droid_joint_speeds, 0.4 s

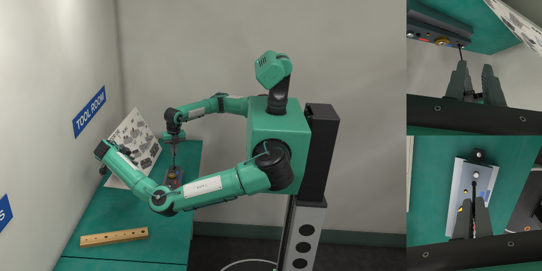R joints 57 58 -62 119 -105 97 122, 493 -289 149, 0 0 -100, -92 -40 0, 4. L joints 64 2 -52 55 -83 88 81, 654 -120 195, -36 -68 -64, 67 -67 33, 22. Torso joints 674. Base. Camera 247 1253 1071, 6 -88 -46, -100 -8 3

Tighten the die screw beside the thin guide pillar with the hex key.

[0.10, 0.02, -0.12, -0.01, 0.05, -0.05, -2.20, 1.00, 0.00, 0.00, 0.00, 0.00, 0.00, 0.00, 0.00, 0.80, 0.000, 0.000, 0.000, 0.000]
